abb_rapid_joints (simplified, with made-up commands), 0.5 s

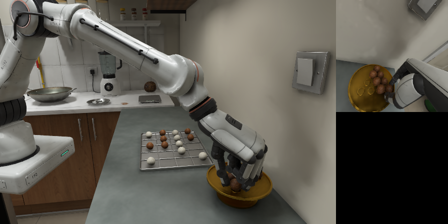R joints 11 36 80 -6 31 -4, 815 -113 80, 2 6 -100, 97 -25 0, 12, tips 22 42 177, 22 88 178, 9 63 92, -14 60 82, -31 58 74. Torso joints 533. Base. Camera 727 -586 397, -16 94 -29, 99 16 -2
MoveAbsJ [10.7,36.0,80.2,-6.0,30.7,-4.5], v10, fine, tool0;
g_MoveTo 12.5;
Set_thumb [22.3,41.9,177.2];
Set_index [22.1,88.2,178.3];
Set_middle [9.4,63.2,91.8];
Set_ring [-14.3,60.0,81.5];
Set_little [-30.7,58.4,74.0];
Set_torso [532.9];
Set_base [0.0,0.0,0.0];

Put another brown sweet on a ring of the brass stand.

MoveAbsJ [10.7,36.1,80.2,-6.0,30.4,-4.2], v10, fine, tool0;
g_MoveTo 17.3;
Set_thumb [22.2,39.2,177.4];
Set_index [22.0,91.3,178.8];
Set_middle [9.3,62.7,92.3];
Set_ring [-14.6,60.1,81.3];
Set_little [-30.0,58.3,74.4];
Set_base [-0.1,0.0,0.0];
